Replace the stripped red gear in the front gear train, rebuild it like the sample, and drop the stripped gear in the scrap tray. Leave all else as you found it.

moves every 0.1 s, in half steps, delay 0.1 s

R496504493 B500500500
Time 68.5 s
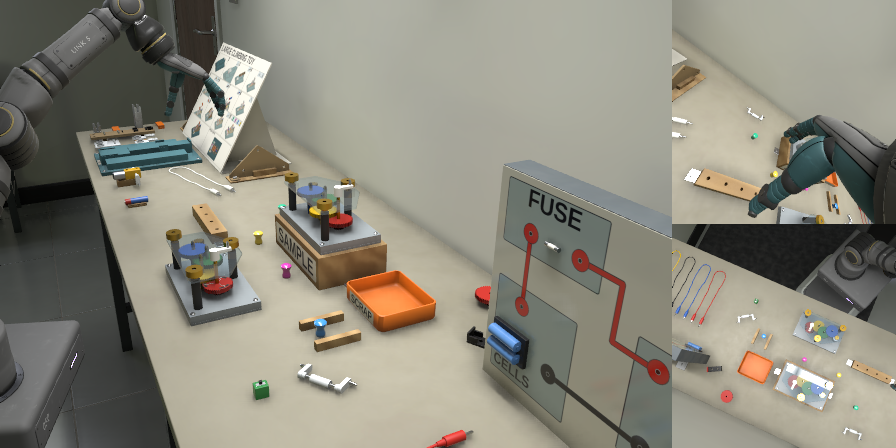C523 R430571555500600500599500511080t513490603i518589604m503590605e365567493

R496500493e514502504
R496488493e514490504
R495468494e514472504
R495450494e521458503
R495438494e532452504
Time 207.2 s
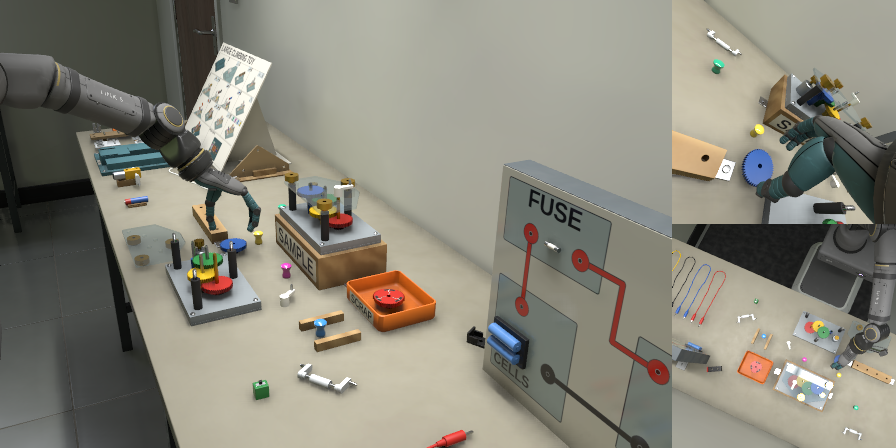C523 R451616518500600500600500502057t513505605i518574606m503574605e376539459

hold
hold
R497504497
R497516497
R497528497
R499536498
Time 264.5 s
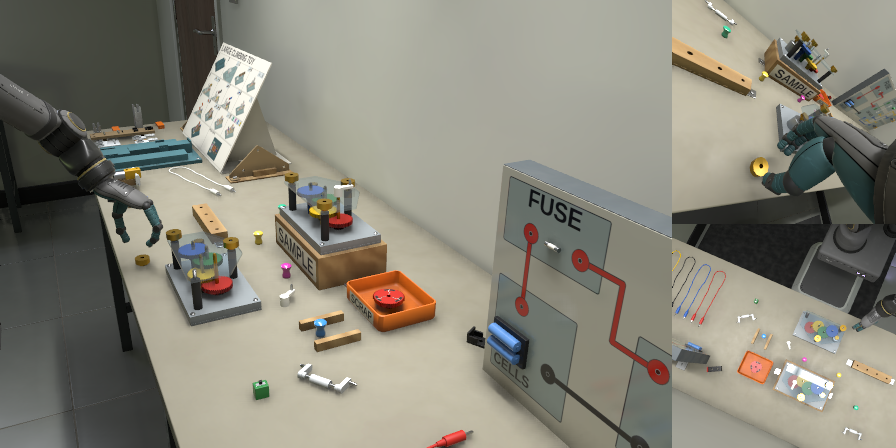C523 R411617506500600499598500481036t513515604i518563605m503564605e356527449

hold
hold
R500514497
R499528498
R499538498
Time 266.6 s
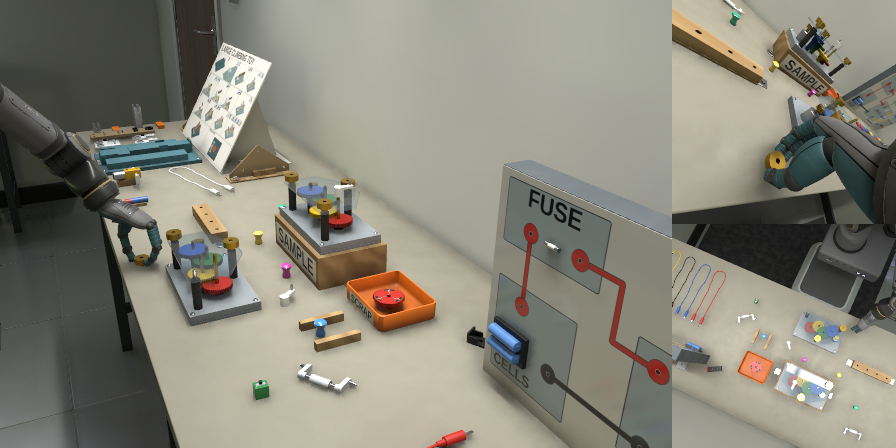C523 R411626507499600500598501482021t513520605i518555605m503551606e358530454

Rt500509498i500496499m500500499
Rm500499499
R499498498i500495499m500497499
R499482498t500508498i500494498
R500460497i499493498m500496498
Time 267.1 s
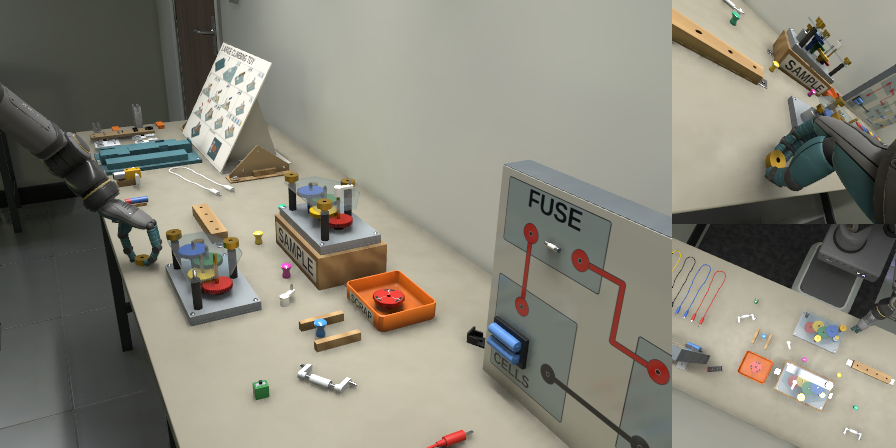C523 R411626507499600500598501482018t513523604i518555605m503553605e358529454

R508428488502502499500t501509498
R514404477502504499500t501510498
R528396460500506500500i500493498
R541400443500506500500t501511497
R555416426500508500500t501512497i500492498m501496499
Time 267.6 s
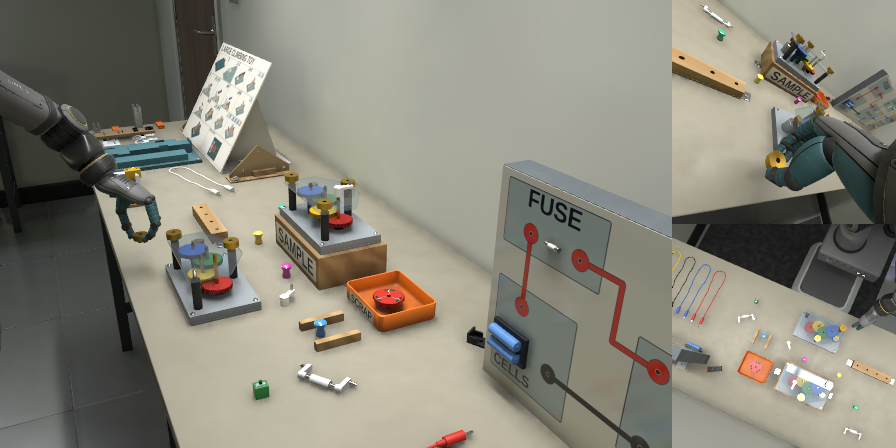C523 R413611504500600500598500481018t513522604i517554605m503552605e356526445

R563430414500508500500t501513497i500491498
R568448407500510500500
R572462400499510498500
R575478398499510498500i499491497m500495498
R577490396499510498500
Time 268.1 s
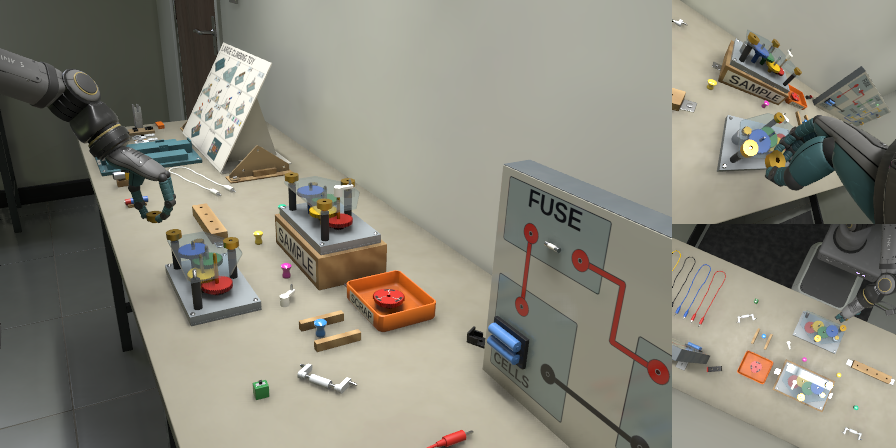C523 R426597487500600501597501474017t513523604i518554605m504552605e354523432

R575508398500510500500
R572522403500510500500
R558536418500508500500
R544544438500508500500
R525542462
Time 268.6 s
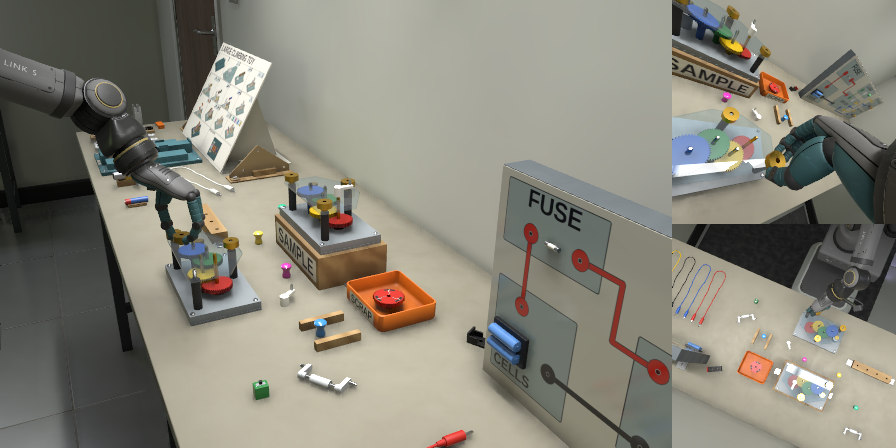C523 R442598467499600500595501468017t513522605i518554605m503552605e356523430

R511534480
R503520492
hold
R500504497
hold
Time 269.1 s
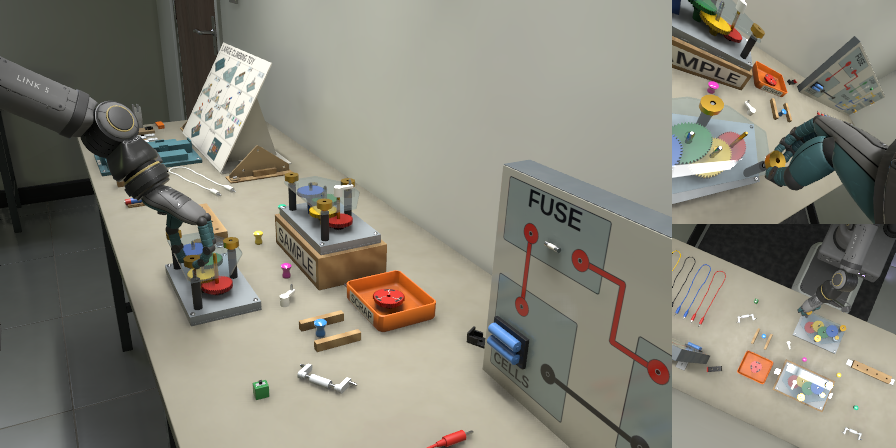C523 R445604462499600500594501466017t513522605i518554605m503552605e358524433

hold
R500502497500500497500t502515495i499491497
R500506497t502516495i499490497
R500510497
R500514497
R500516497
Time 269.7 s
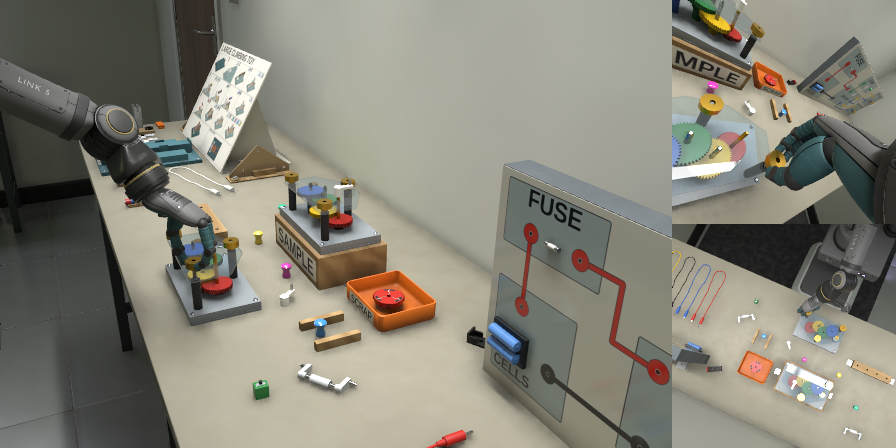C523 R446605462501600500594499466017t513523604i517554605m503552605e358524433

R497518497t501512497i500492498m500496499
Rt500504499i500497499m500499499
Rt500499500i500501500m500501500
R500502497t500499500i500501500
Rt500498500i500502500m500502500
Rt500498500i500502500m500503500
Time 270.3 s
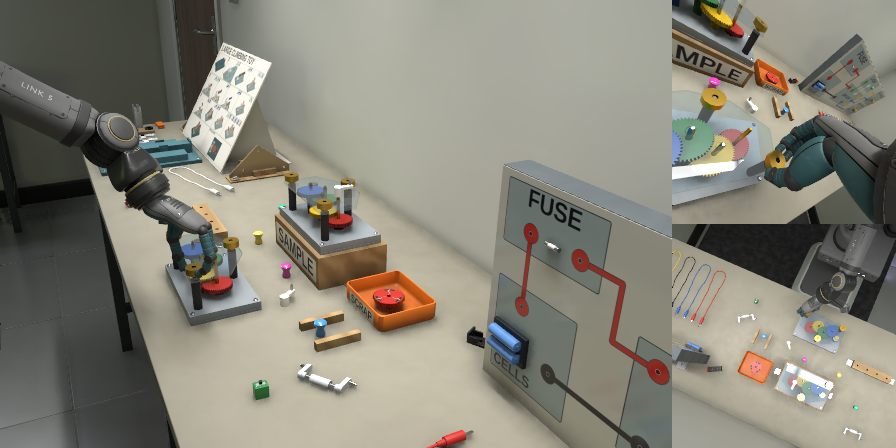C523 R446608462501600500594499466021t513521604i517556605m503553605e359524434

Rt500496500i500505500m500507500
R499502498t500496500i500504500
Rt500498500m500505500
hold
R503502500t500501500
R518498511
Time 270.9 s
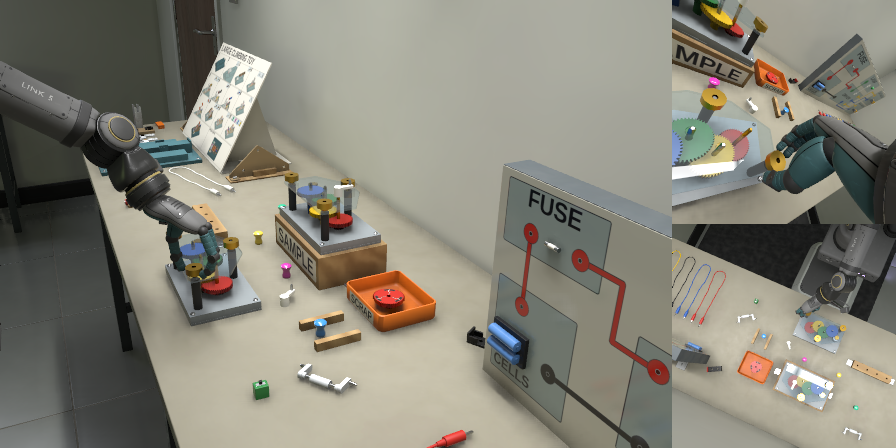C523 R446608462501600500594499466031t513517604i517560605m503560605e359524434

R528496526
R505498533
R470500526
R449500484501500502500
R455500441
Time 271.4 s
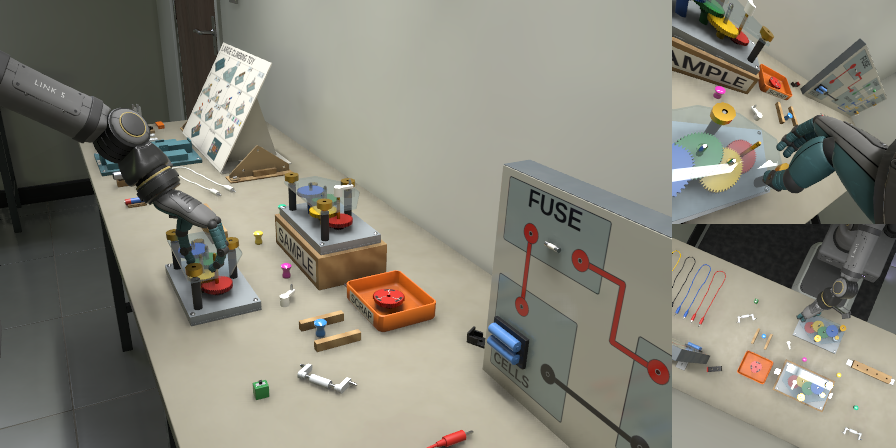C523 R447607467500600500594500466030t513518605i517561605m503561605e361525437

R491502426
R525504444498502501500m500493499
R548502501i499495499m500498500
R544504551
R506502569
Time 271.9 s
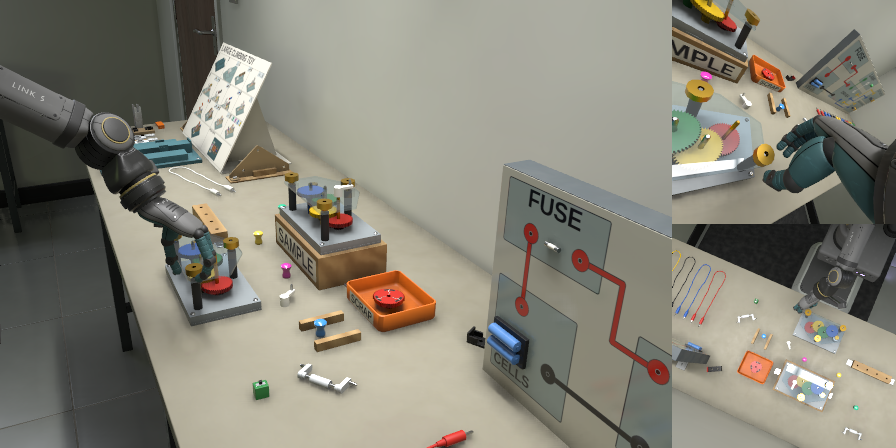C523 R446607458500600500594500465030t513518604i517561605m503560605e359524433

R469502553
R449502493t504506500
R453500443t501502500
R491502426
R525504444i500498500m500493498
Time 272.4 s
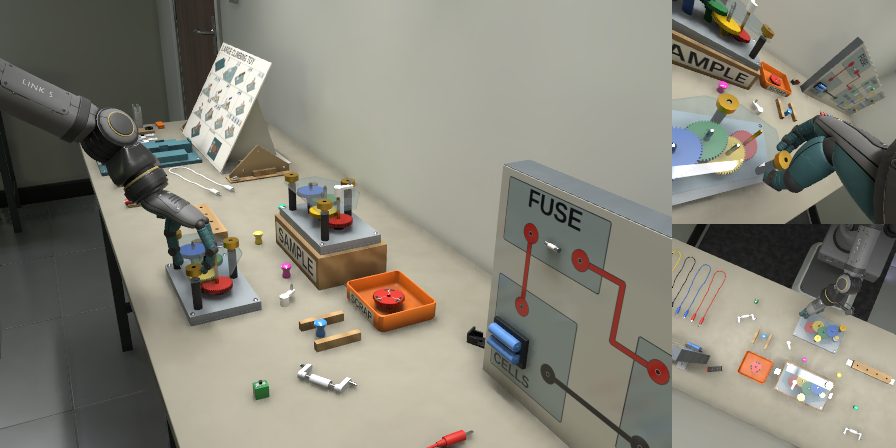C523 R443607464500600500594500466033t513518605i518563605m504566607e358524433

R547502499i500495500m500498499
R544502551i500499500
R506502569
R471502555
R451502495t505506499
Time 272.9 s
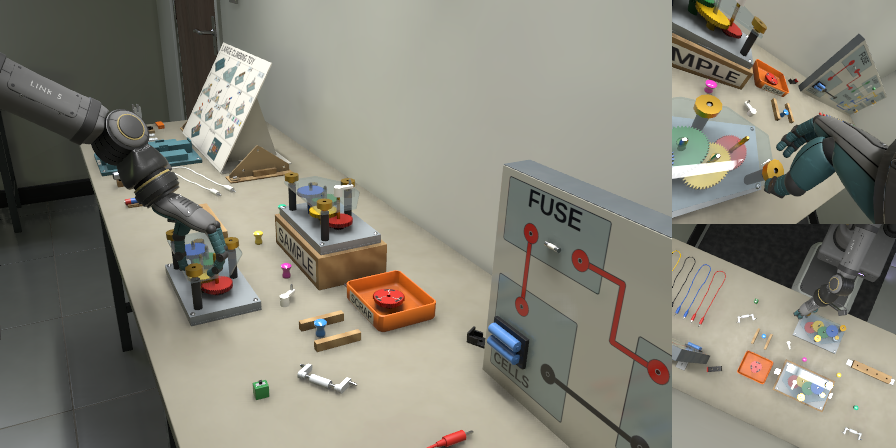C523 R448607464500600500594500465034t509514605i518560605m503560605e362525437

R453500443t501502500
R490502424
R524504442t499499500m499494499
R547502499i499495500m500498500
R544502551
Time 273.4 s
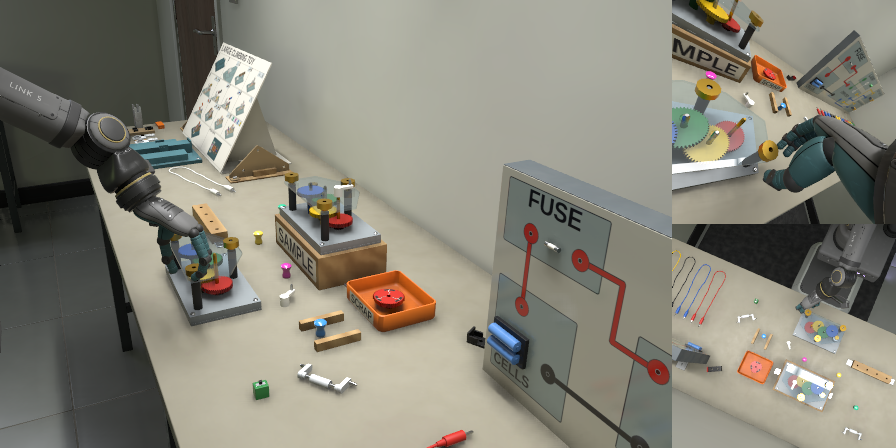C523 R444607458500600500594500465030t513519605i518562605m503561605e357523431

R506502569
R471502555t506504500
R449502496t505506500
R453500443t502502500i500501500
R490502424t500501500
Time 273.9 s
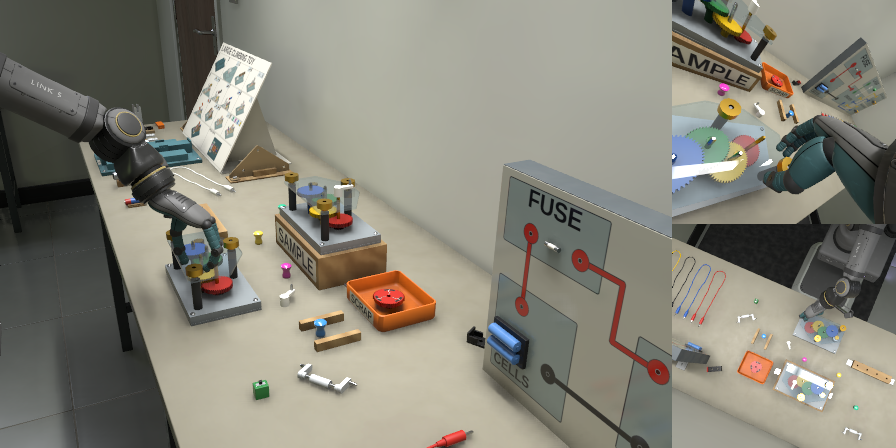C523 R445607467500600500594500465031t513517604i517560606m504562606e360524436

R526502441i500498499m499493498
R548502501i500495499m500498499
R544502551e532514562
R506502569
R469502556t506504500
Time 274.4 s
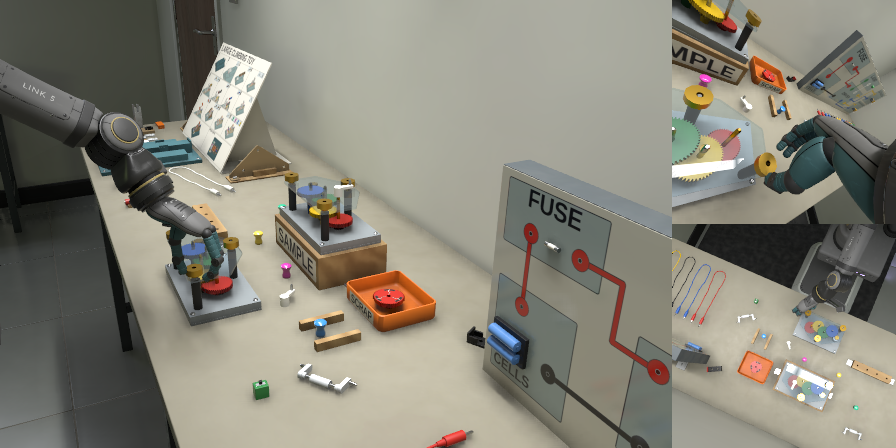C523 R448608460499600500594501465033t507514604i518560605m504560605e361524436

R451502495t505506500
R453502443t502502500
R490502424
R525502444t500499500m499494499
R545502500
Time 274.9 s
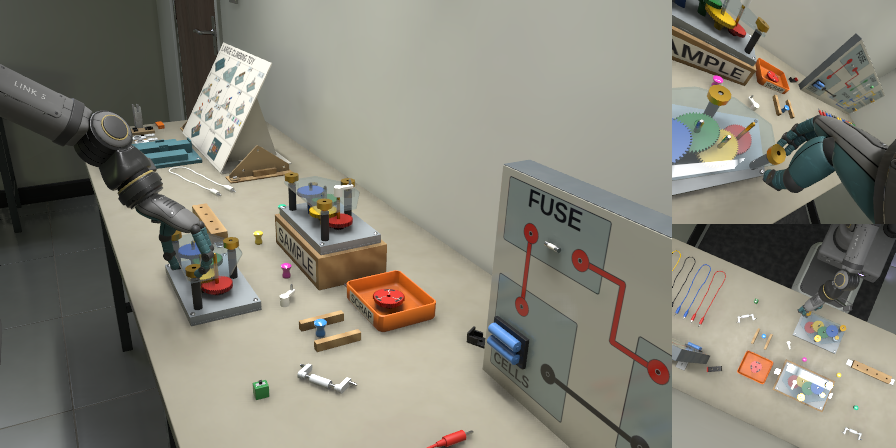C523 R443608460500600500594500466032t513519604i519565606m504562605e357523431

R544502551
R506502569
R469502553t505505500
R449502493
R453500443
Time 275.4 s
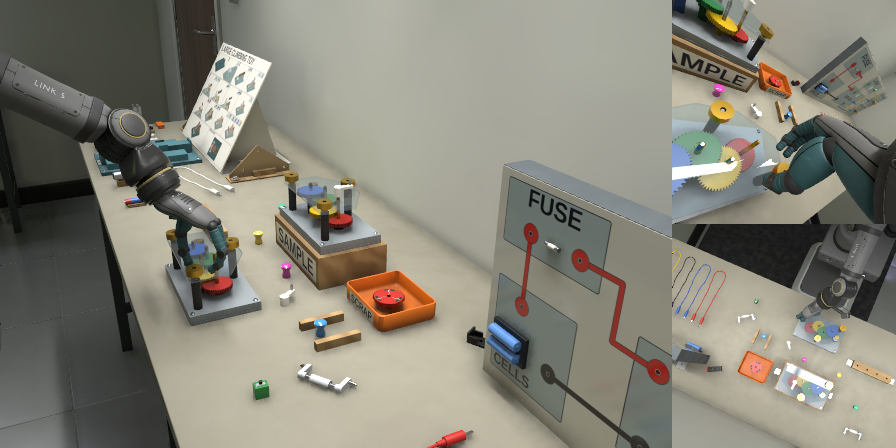C523 R447608466500600500594500465031t512516605i518560605m503560605e361525438

R491502426m500498500
R525504444i499498500m500493499
R547502499i499495500m500498500
R544502551
R506502569t500499500
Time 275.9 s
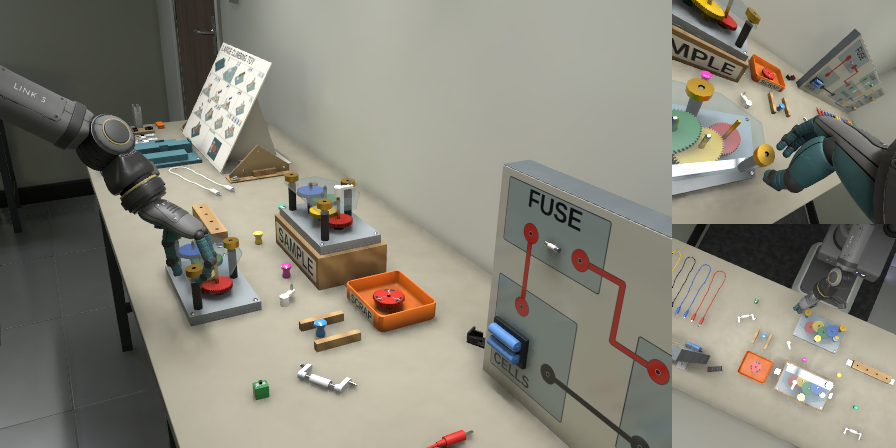C523 R446608458500600500594500465029t513519604i518561605m504560605e359524433

R471502555t505504500
R449502493t504505500
R453500443t501502500i500501500
R490502424
R527504442m499493498
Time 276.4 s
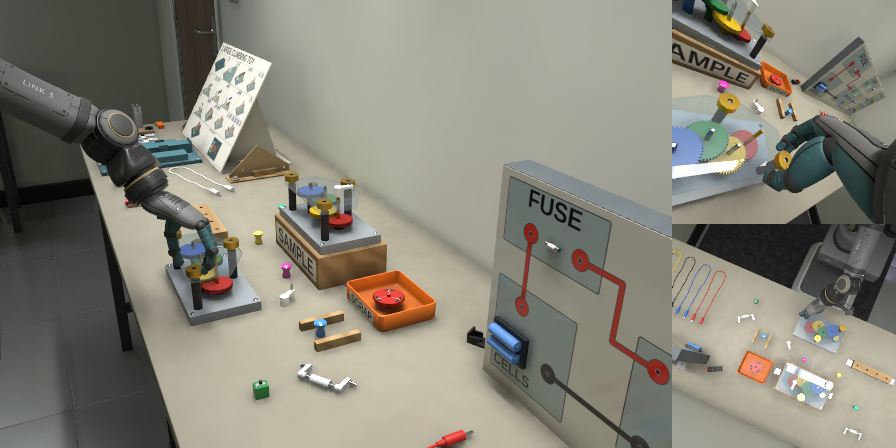C523 R443608464500600500594500466034t513518605i518562606m504567607e358524434

R547502499i499494499m500498499
R544502551i500498500
R506502569i500499500
R471500555
R451502495t504506500
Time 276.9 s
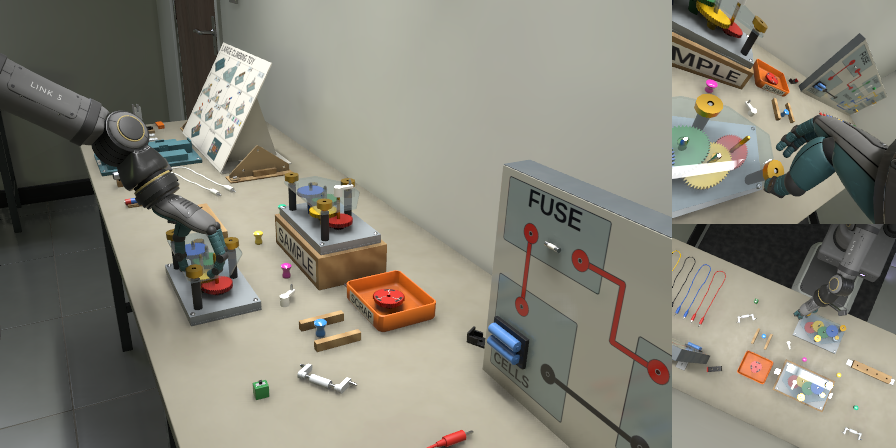C523 R448608464500600500594500465034t510514605i518560606m503560605e361525438

R453500443t501502500
R490502424
R523502435t500499500m499494499
R534502463i499495499
hold
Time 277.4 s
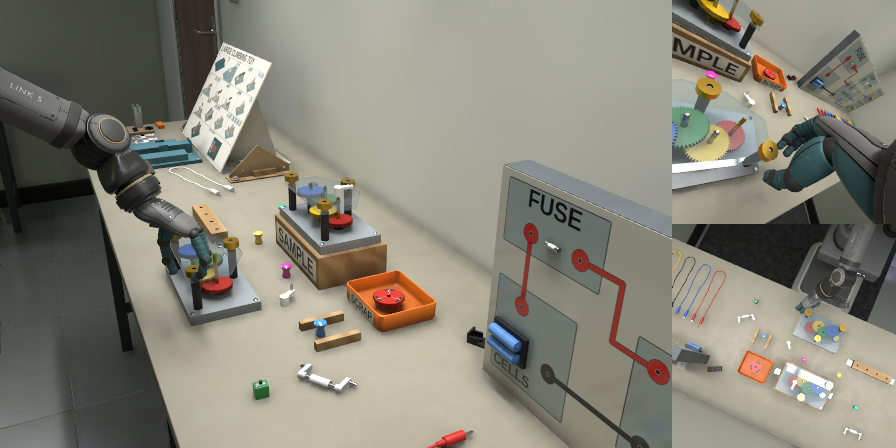C523 R444608458500600500594500465030t513519605i518562606m504561605e357523431

Ri500500499
Ri500501500
hold
R501502504
R512502535
R518502567
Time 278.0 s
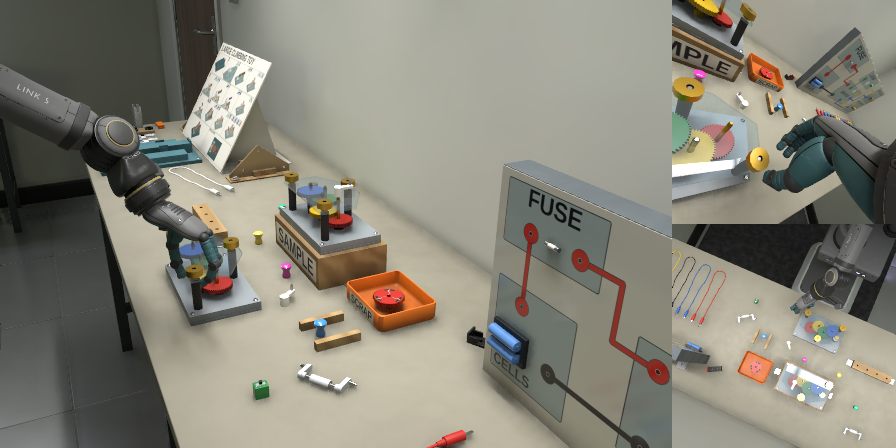C523 R447608456500600500594500465030t513518605i518561605m503560605e359524433

R497502574
R469500556t507504500
R451502495t505506499
R453500443t501502500
R490502424
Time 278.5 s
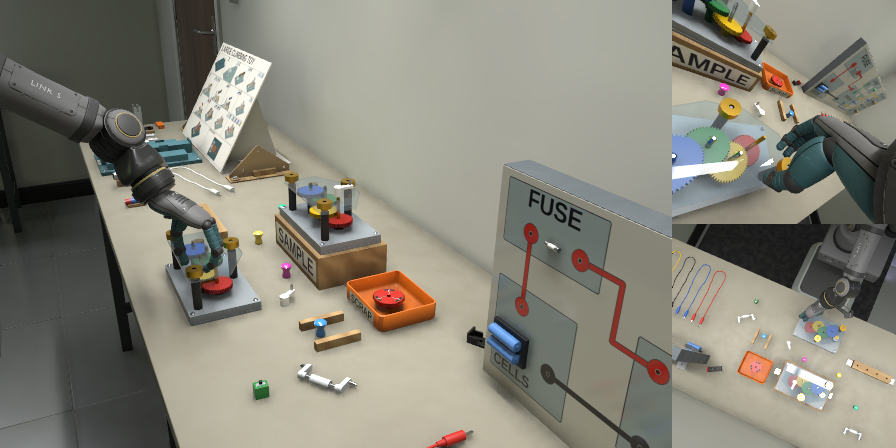C523 R445608467500600500594500466031t513518604i518561605m503563606e359524437

R525502444500498500500
R547502499500484500500i499494500
R544502551500468500500i500498500
R506502569500456500500
R472500556502450499500
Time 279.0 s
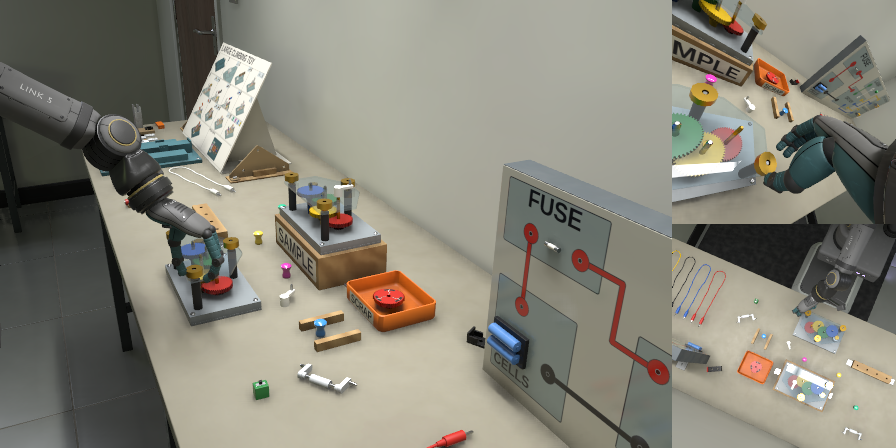C523 R448608460500600500596500472033t507514605i518560606m503560605e360524435

R470502508502450499500t506507500
R484504466502454499500t502502500
R500506457500468500500t500501500
hold
hold
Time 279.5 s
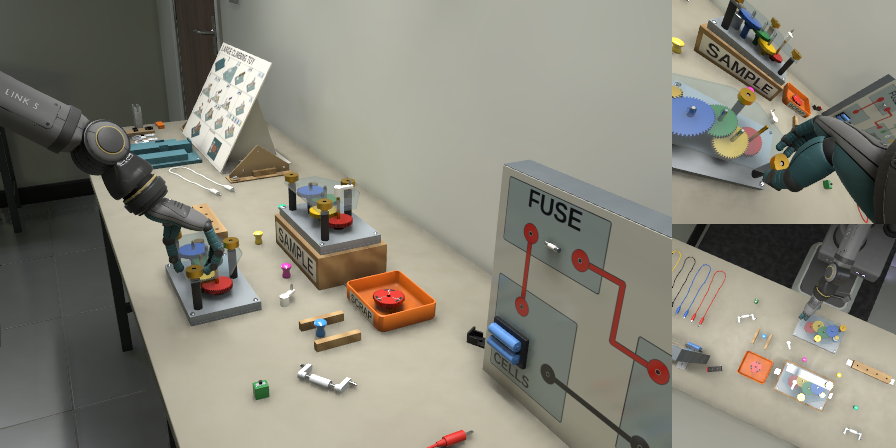C523 R445608463500600500600500506029t513518605i518560605m503560605e357523429

Rt500504500i500497500m500497500
Rt500506500i500494500m500495500
Rt500506500
Rt500505500i500494500m500495500
Rt500500499i500500499m500495500
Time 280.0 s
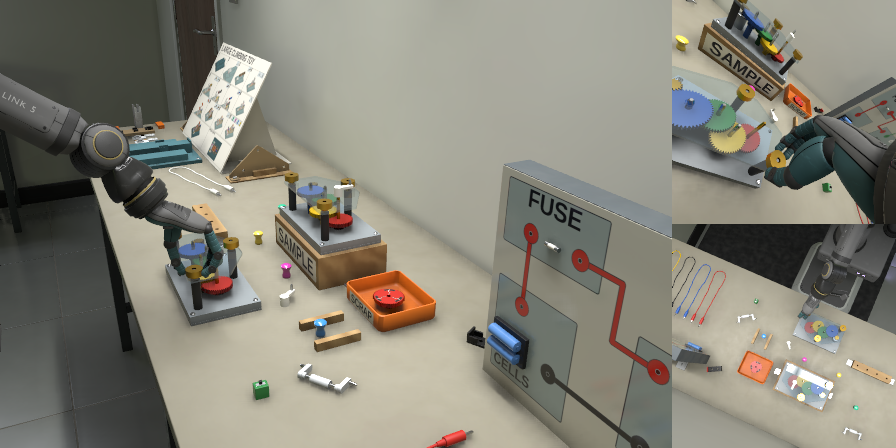C523 R445608462500600500600500508021t513522605i518556606m503556605e357523429

Rm500497500
Rt500508498i499494498m500499499
Rt501514497i499490498m501498499
R497500497501504502500t501513497
R499502496501534502500t501513497i500490498m500497499
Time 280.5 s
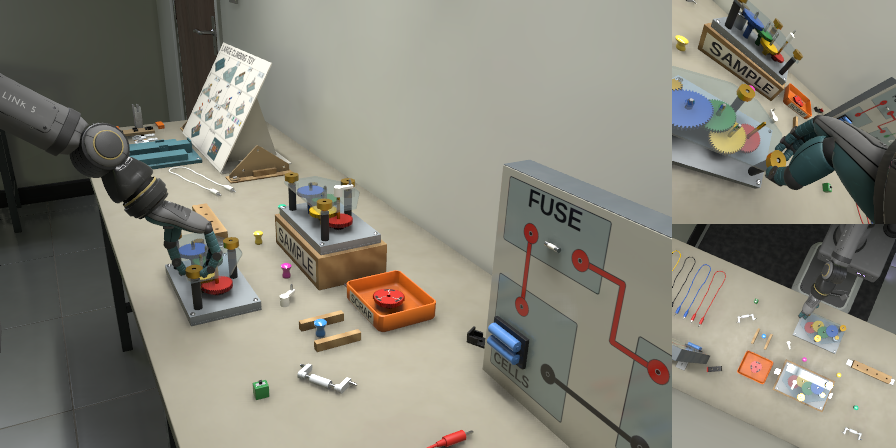C523 R445608462500600500600500508019t513524604i518556605m503555605e357523429

R500502497500568500500m500496498
R500502497499596498500i499490497
R500500497499608498500t502514496i498489496e520514570
R500500497500610497500t504512497i498490497
R499500498502608499500i499492498m500498500
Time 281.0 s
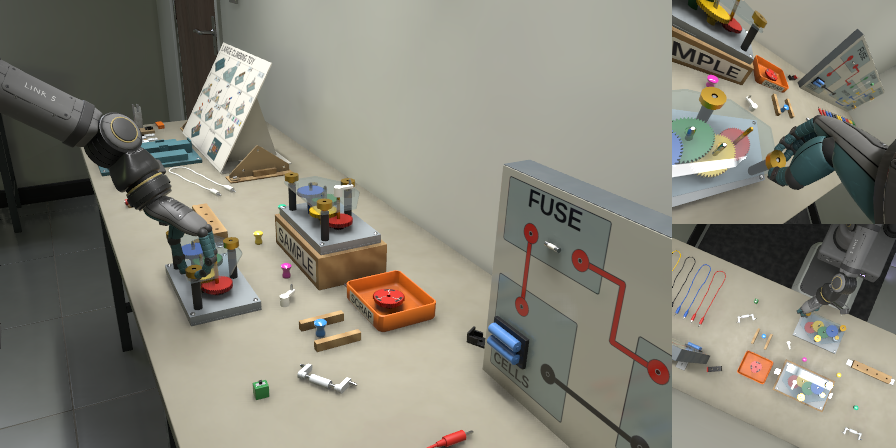C523 R445608462499600500590501455017t510524604i518554605m503553604e360524436

R499500498499580498500t506512497
R499502498500544500500t507514496i499491497m500498499
Rt508516496i499490497m500497499
Rt509517494i499489496m500496498
Rt509517495
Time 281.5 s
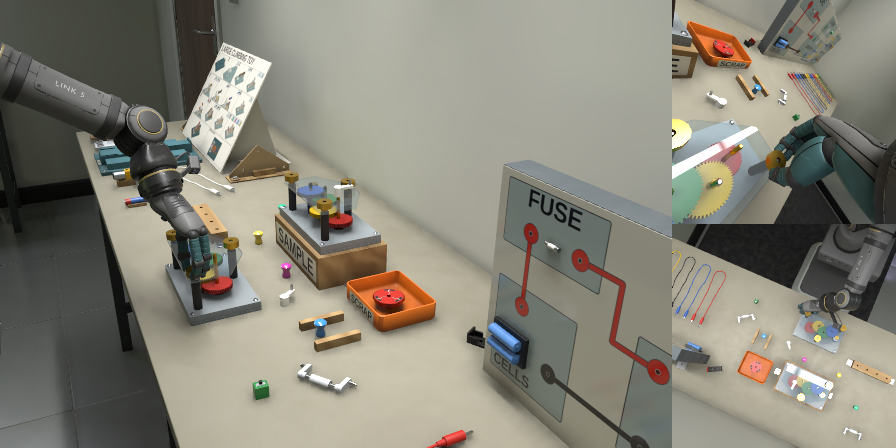C523 R445608462500600500563500422016t509525604i518554605m503554605e363528448

Rt508514496i499491497m500497499
Rt503505499i499496499m500499500
Rt500499500i500501500m500501500
Rt500499500i500501500m500502500
Rt501498500i500502500m500502500
Rt501498500i500502500m500503500
Rt501494500i500505500m500505500
Rt503492500i500507500m500507500
Rt503494500i499506500
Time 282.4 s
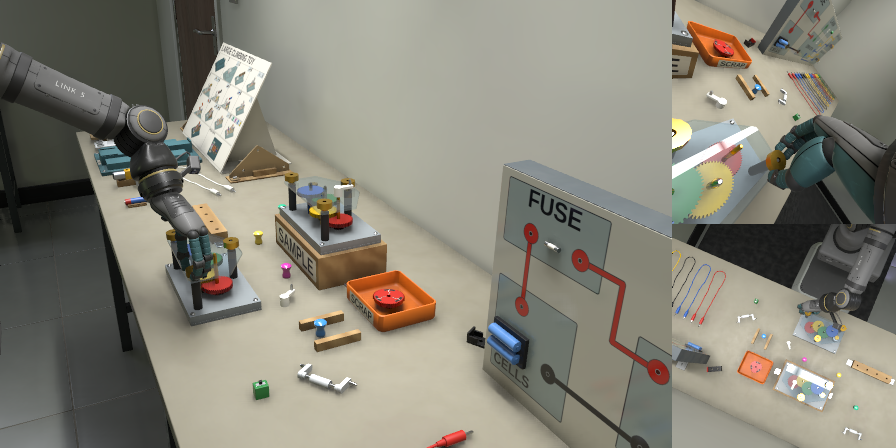C523 R445608462500600500563500422024t508521604i519558605m503558605e364528448

Rt503497500
Rt502499500
hold
R500498497t501503500i500497500m500498500
R500480497i500498500m501500500
R503460497t501507499i500496499m500499500
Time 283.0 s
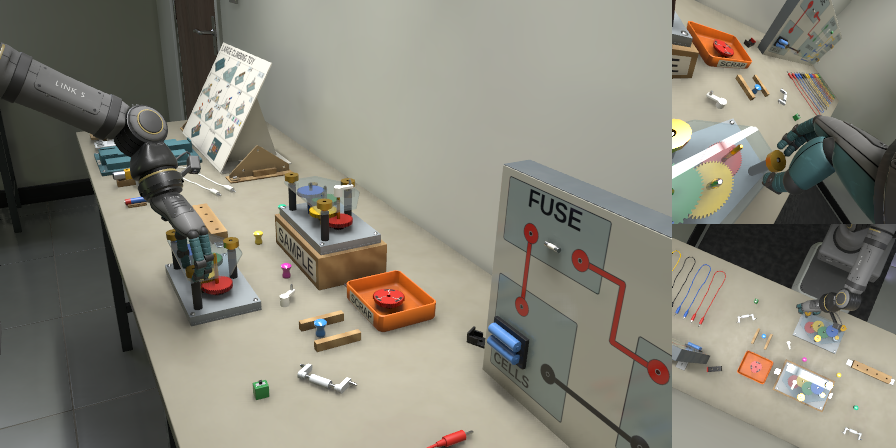C523 R445608462500600500563500422033t512516604i518563605m503562605e364528448

R524452503500494500500t500503500i500497500m500497500
R553458512500486500500t500503500i500497500m500499500
R586484523500478500500t500499501i500500501
R611510531500474500500t500501500i500499500m500500501
R620542531500472500500t500499500m500498500
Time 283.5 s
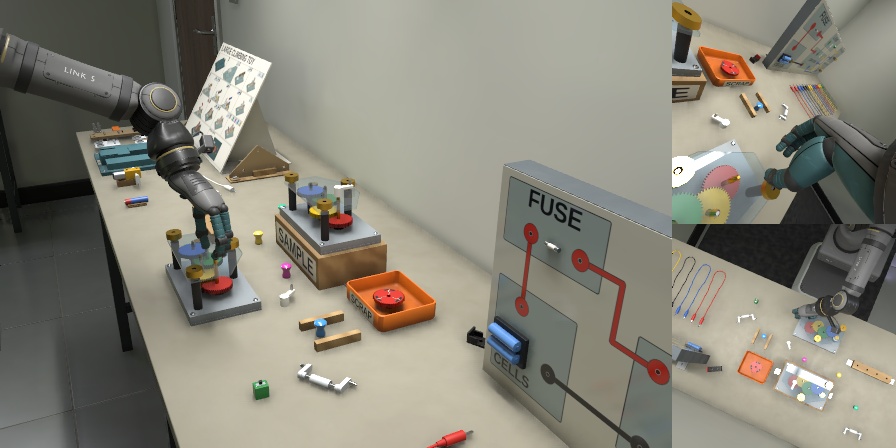C523 R455601465500600500569500428027t513520604i518560606m503561605e366529449

R620562531502474499500m500498500
R600576524502478499500
R577580518502482499500
R546570510502486499500
R522552504
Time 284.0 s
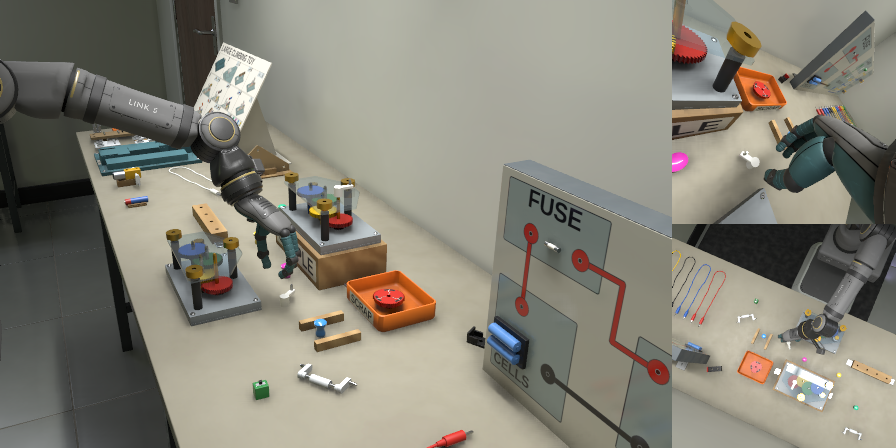C523 R477614470499600500580501440027t513520604i518559605m503559605e382542459

R507530499
R500514497500498497500
hold
hold
hold
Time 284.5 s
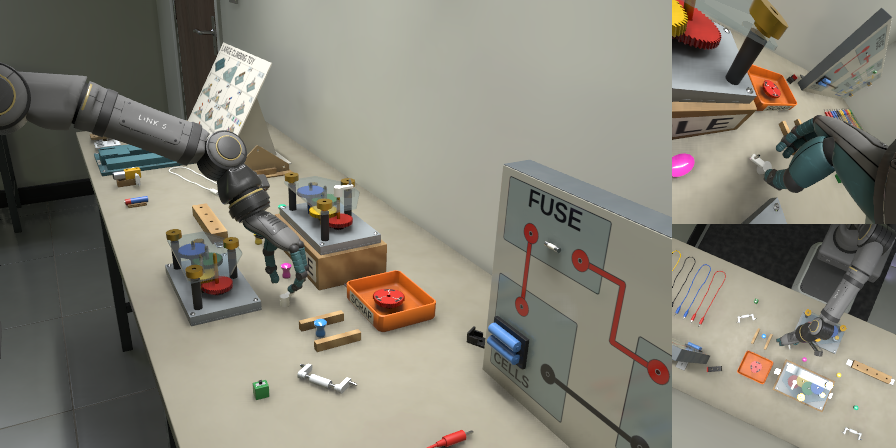C523 R478619471500600500582500442027t513519604i518559605m503559605e385545460

R499504498500492500500
R499506498500484500500
R497510497500476500500
R497512497501476502500
R497518497503482500500
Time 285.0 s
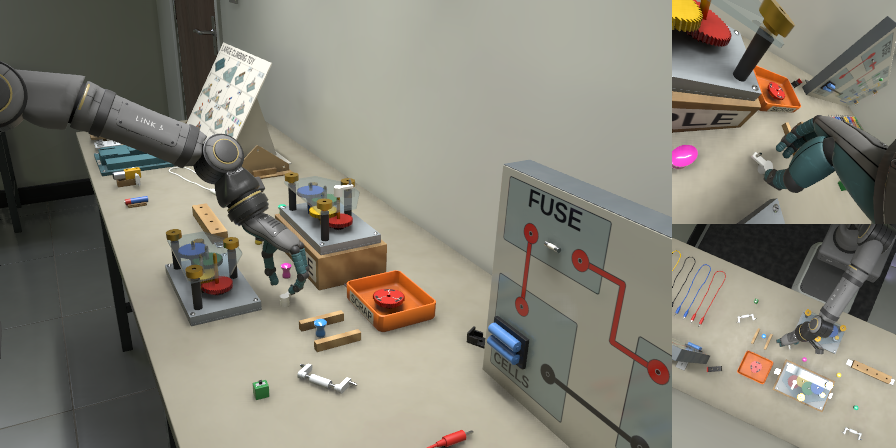C523 R478620471500600499587500450027t513519604i518559605m503559605e385544459

R497526497
R497528497
R499528496
R500522497
R500516497
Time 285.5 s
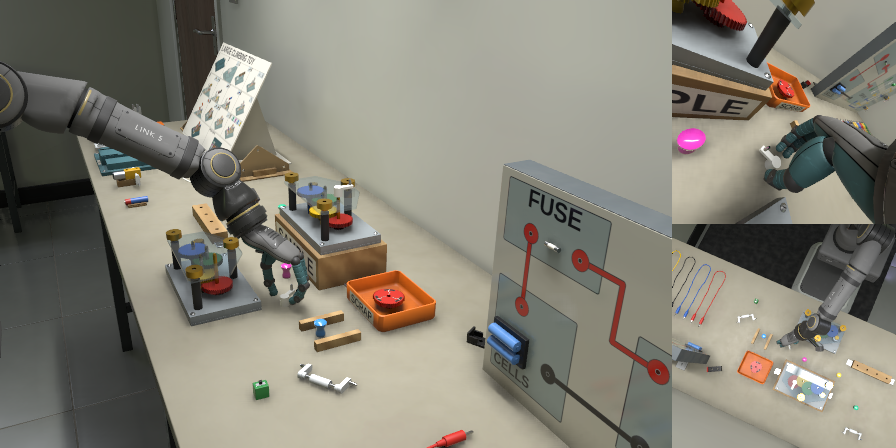C523 R478625471500600501589500455027t513519604i518559605m503559605e385544459

R499510498
hold
hold
Rt500502500i500498500m500498500
Rt500504500i500495500m500495500
Rt500504500
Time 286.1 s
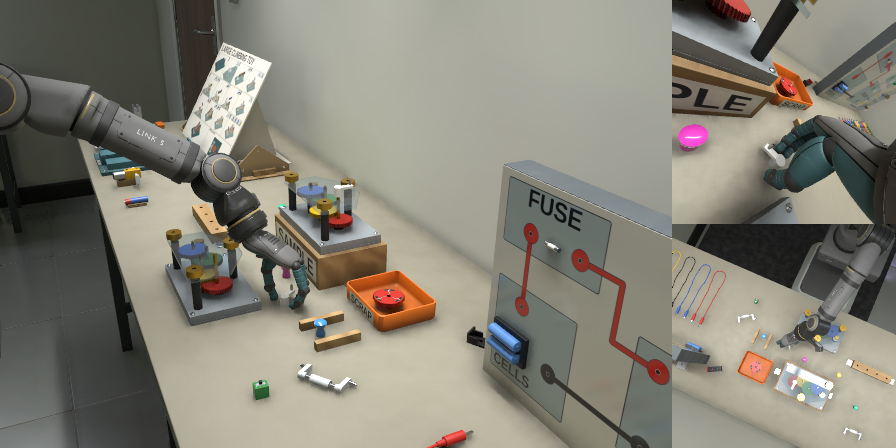C523 R478626471500600501589500455025t513520604i518558605m503558605e386545459

Rt500504500i500495500m500495500
Rt500504500i500495500m500495500
Ri500495500m500495500
Rt500503500i500495500m500495500
Rt500504500i500495500m500495500
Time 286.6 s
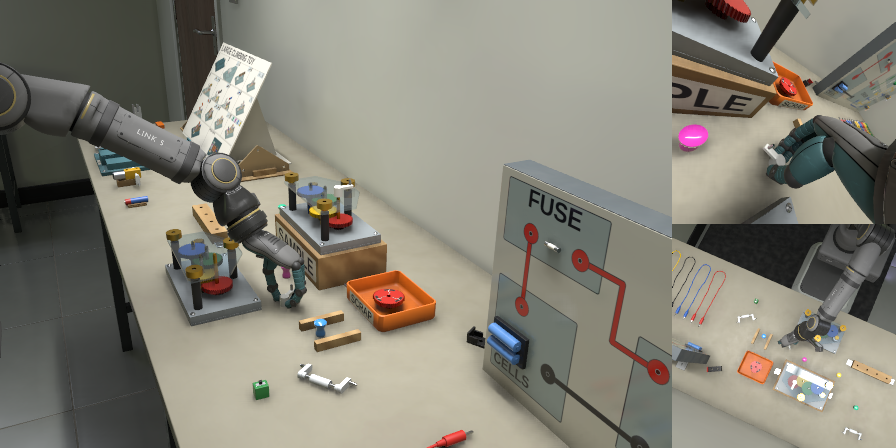C523 R478626471500600501589500455012t513526604i518550605m503551605e386545459

Rt500500501i500499500m500495500
Rt500501500i500498500m500499500
Rt500505498i500496498
Rt501510497i500494498m500499499
R500498497t500508498i500495498
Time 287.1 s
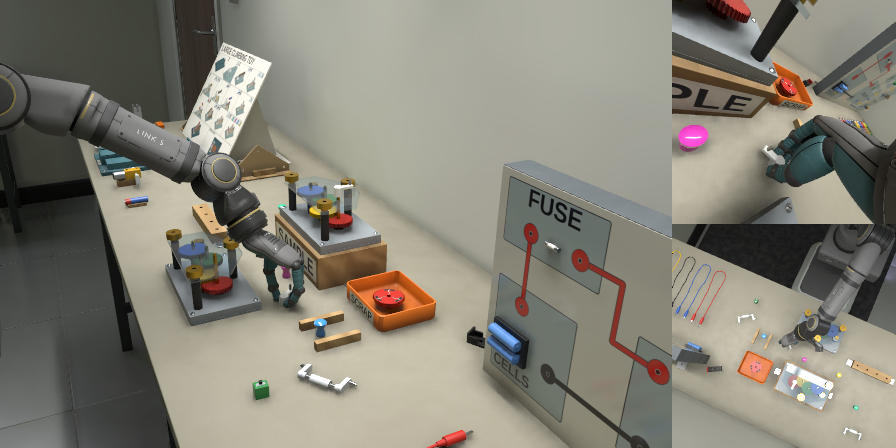C523 R478626471500600501589500455009t513526605i518548605m503548606e386545459

R500482497m500497498
R497460497500504500500t501507498
R486432499500514500500i499495499
R473412499500524500500t501508498
R456410504500534500500i499494498
